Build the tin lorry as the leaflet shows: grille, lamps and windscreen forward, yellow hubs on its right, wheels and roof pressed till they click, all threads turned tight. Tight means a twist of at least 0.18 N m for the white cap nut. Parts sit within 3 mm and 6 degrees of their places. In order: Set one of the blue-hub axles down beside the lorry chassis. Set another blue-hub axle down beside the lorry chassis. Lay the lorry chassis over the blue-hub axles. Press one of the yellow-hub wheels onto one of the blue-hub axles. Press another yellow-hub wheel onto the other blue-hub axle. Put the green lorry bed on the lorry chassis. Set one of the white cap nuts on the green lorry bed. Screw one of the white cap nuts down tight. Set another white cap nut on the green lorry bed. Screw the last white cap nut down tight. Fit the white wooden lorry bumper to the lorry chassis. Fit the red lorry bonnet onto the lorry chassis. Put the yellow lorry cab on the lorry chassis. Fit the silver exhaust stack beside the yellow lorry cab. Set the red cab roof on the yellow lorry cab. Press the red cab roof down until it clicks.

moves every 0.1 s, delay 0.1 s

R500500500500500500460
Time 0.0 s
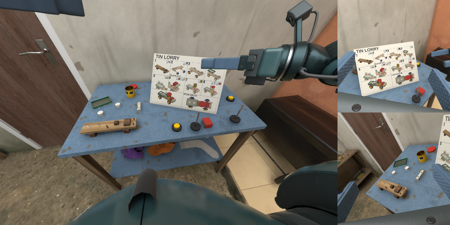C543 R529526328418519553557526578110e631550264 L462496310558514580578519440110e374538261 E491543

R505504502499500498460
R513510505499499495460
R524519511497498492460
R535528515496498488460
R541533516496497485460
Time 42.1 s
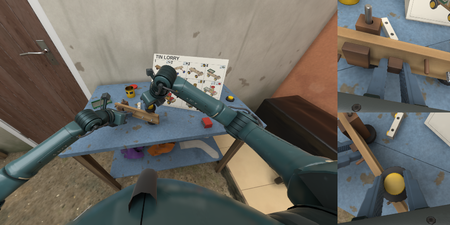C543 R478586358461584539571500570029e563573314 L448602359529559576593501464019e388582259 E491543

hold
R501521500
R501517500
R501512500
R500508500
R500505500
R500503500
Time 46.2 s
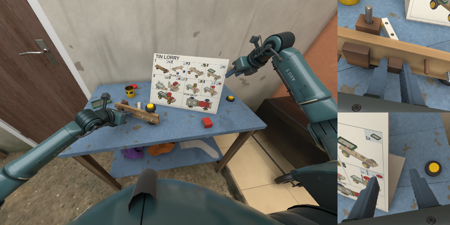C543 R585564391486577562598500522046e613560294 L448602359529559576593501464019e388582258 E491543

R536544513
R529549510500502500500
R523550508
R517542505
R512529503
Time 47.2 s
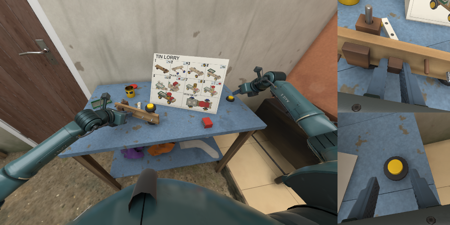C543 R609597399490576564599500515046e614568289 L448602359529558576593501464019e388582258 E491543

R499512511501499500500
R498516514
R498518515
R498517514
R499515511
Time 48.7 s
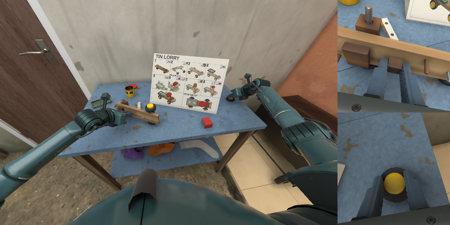C543 R607610409489575565599500516030e603570299 L448602359529558576593501464019e388582258 E491543

R500500500
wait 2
R500489500
R498476497
R493465489500497500500
R488459480500495500500e519496485
R484454474500493500500
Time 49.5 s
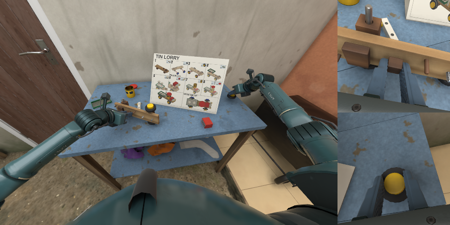C543 R606601407488575565598500518029e607568297 L448602359529558576593501464019e388582258 E491543

R481451470500492501500
R481450469499492501500
R481449469499492500500
R480448469499491500500
R480449469500491501500
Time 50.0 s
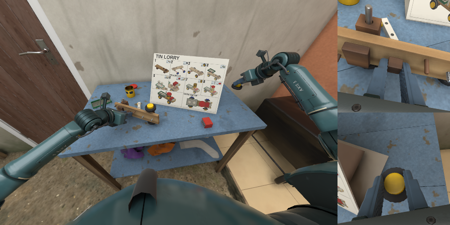C543 R596573391480575563595499531029e617562288 L448602359529558576593501464019e388582259 E491543

R479449469500492501500
R476451469499492501500
R468456470499491500500
R459463471500490500500
R450474474500490501500
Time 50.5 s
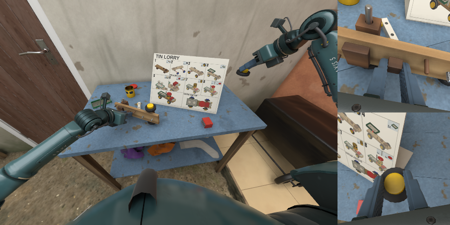C543 R583547374470576558589500546029e620553288 L448602359529558576593501464019e388582259 E491543

R444484477500491501500e483501521
R441492481500491500500
R439497483500492500500
R439499484500492501500
R438500484500492501500
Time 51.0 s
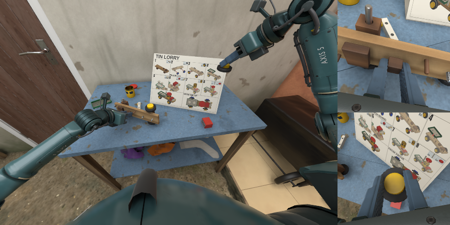C543 R552538361461575553580499560029e611553299 L448602359529558576593501464019e388582258 E491543

R439500484500492500500
R439500484500492500500
R439500484500492500500
R439501485500492501500
R439505488500491501500e457501518
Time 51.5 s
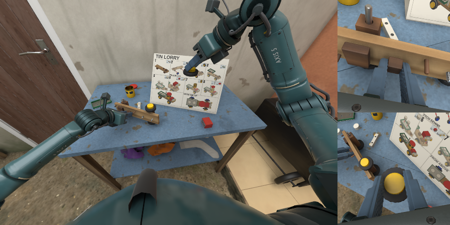C543 R518538353454576546570499571029e593552312 L448602359529558576593501464019e388582258 E491543

R440510493500491500500
R442517500500491500500
R445525507500491501500
R450532515500492501500
R454536520500492500500
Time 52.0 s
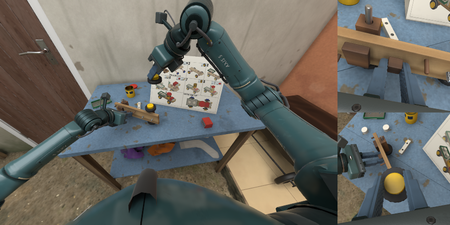C543 R485546351446576537557500582029e570554320 L448602359529558576593501464019e388582259 E491543

R458539523501492500500
R460540525501492501500
R462539525500492501500
R465536523500493500500
R473529518501495500500
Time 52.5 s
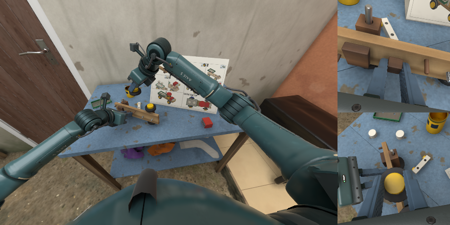C543 R460567363441576528543500590029e554559319 L448602359529558576593501464019e388582258 E491543

R482519513501497501500
R492510507
hold
R502500501500500500500
hold
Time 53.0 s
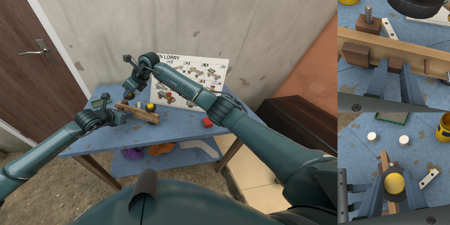C543 R451576368439575525538500592029e546561318 L448602359529558576593501464019e388582258 E491543

R499500502
R490501504
R480502506
R477503507
R479504507
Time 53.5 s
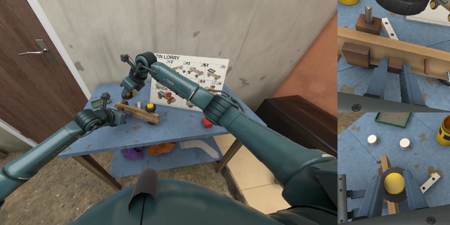C543 R447576370439575525538500592029e541559318 L448602359529558576593501464019e388582258 E491543

R488506504
R496507501
R500505500
hold
hold
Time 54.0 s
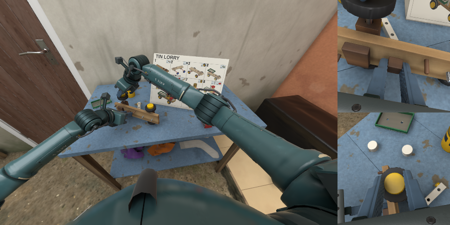C543 R441579372439575525538500592029e535557317 L448602359529558576593501464019e388582258 E491543

hold
R500501500
R500503500
R499505500
R500505500
R500505500
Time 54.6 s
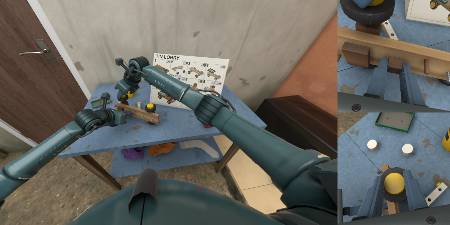C543 R441581372439575525538500592029e535558316 L448602359529558576593501464019e388582258 E491543

R500505500
R500505500
R500505500
R500505500
R500505500
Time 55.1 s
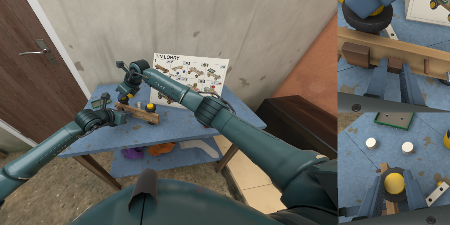C543 R441583372439575525538500592029e535559316 L448602359529558576593501464019e388582258 E491543

R500505500
R500505500
R500500500
hold
hold
hold
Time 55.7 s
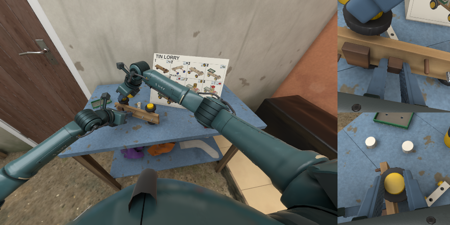C543 R441584371439575525538500592029e535560316 L448602359529558576593501464019e388582258 E491543

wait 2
R500501500
R500504500
R500507500
R501510500499500499500
R501512501
R501515501
R501518500
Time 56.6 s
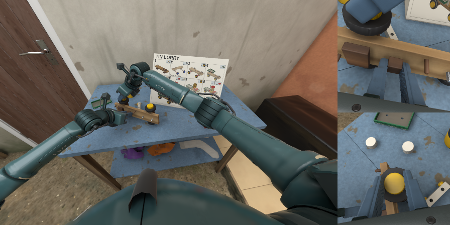C543 R441585372438575525538500592029e535560316 L448602359529559576593501464019e388582259 E491543

R501521500
R501523501
R502524501
R502525501
R502526501
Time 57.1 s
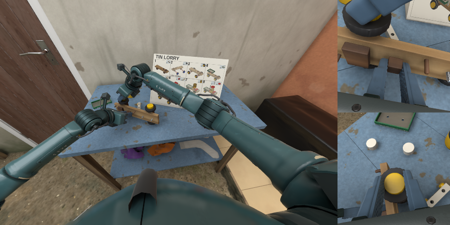C543 R440585372437573526538500593029e535561316 L448602360529559576593501464019e388582259 E491543

R502527501
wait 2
R502525501
R502521501
R501516501
R501511501
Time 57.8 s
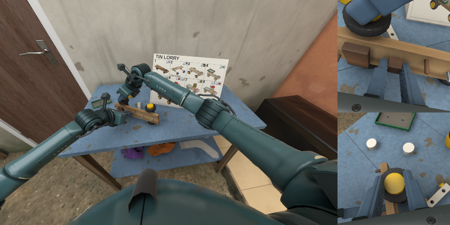C543 R441585372437573526538500593029e536561316 L448602359529559576593501464019e388582259 E491543

R501508501
R501506501
R501505501
hold
hold
R500500500500500500500
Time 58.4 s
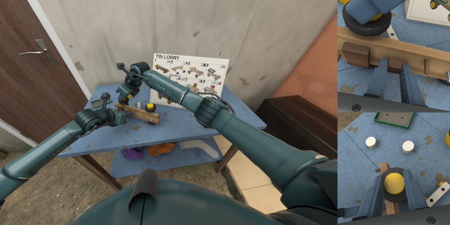C543 R441585372439575525538501592029e535560316 L448602359529559576593501464019e388582259 E491543

hold
hold
hold
R500501500500500500513
hold
hold
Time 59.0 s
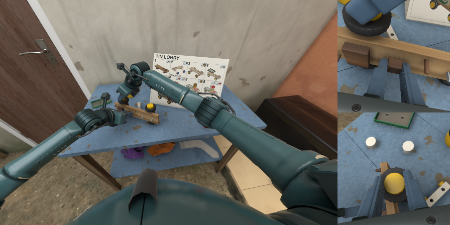C543 R441585371439575525538501592034e535560316 L448602359529559576593501464019e388582259 E491543

hold
R501498500
R507492498500500499500
R514485495 L500497500
R520479495500501499500 L500487500
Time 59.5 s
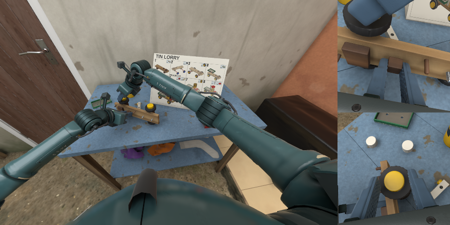C543 R443582371439575525538500592042e536560316 L448602359529559576593501464019e388582259 E491543

R524473497500502500500 L501475500501501501500
R533467501500504500500 L502465499501506506500
R541464506499505499500 L504460499502512512500
R546462508499506499500 L506457500503519518500
R547461509500507499500 L508458500503523523500
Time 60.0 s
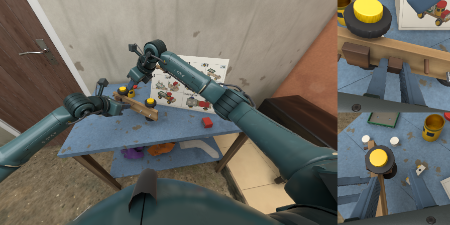C543 R461565371442576529544500590042e550555320 L450585359531562572586514452019e386575264 E491543

R547461509500507499500 L510459500504524525500
R547461509499507499500 L514464499504525525500
R546462509499507499500e520483501 L519470500503525525500
R542465508500506499500 L524476502504524525500
R532474506500505499500 L530484502504524525500
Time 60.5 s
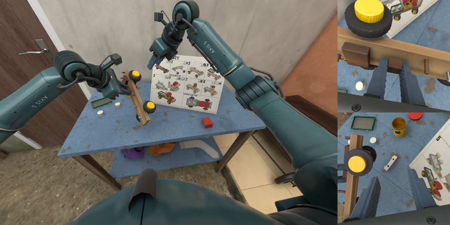C543 R487543376447577536556500583042e565546321 L458566359530573561539549422019e389557278 E491543

R521482505 L535491502504525525500
R510492503500501500500 L538497503503525525500
L537504504503524525500
L534510503504524525500
L529516502504525525500
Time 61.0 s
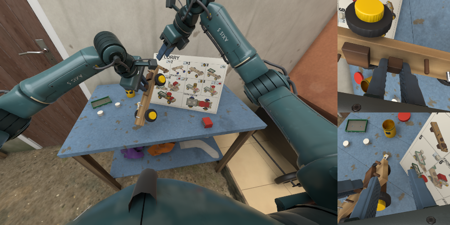C543 R495537378449577538559499581042e570541321 L477564361518582554472557423019e405545294 E491543

L522523502503525525500
L517530502503525525500
L511536501503524525500
L507541500503524525500
L505542501503524525500
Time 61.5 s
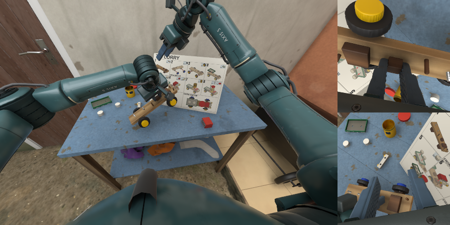C543 R495537378449577538559499581042e570541321 L487578362504584554422536449019e418542300 E491543

L504539501502523523500
L504530500502517518500
L502519500502511512500
L501509500501506506500
hold
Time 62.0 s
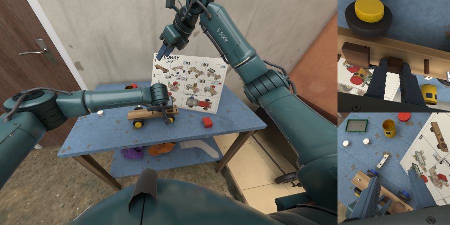C543 R495537378449577538559499581042e570542321 L489597362493581558401502485019e424545302 E491543

hold
hold
hold
L500499500500500501500
hold
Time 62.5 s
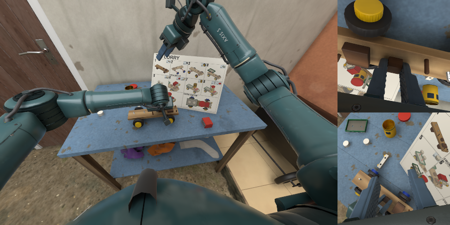C543 R495537378449577538559499581042e570542321 L489598362493581558401502485019e424545302 E491543

hold
hold
hold
L500499499
hold
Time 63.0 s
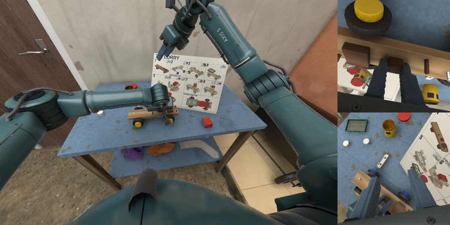C543 R495537378449577538559499581042e570542321 L489598362493581558401502485019e425545302 E491543

hold
hold
hold
L499501499499499501500
L498504498
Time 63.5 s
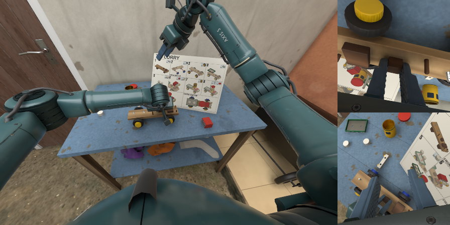C543 R495537378449577538559499581042e570542321 L489598362493581558401502485019e425545302 E491543

L499505498
L500505499
L500505500
L500505500
L500504499
